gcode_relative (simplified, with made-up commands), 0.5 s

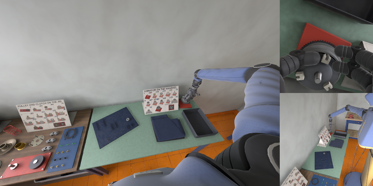R 685 -802 896, -5 3 -100, -13 99 4, 22, tips 0 -22 159, 15 23 161, -15 21 160. Base. Camera 136 -35 1734, 69 -21 -69, -29 -96 -1

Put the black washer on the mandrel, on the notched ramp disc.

G91 G1 X0.5 Y0.3 Z13.6
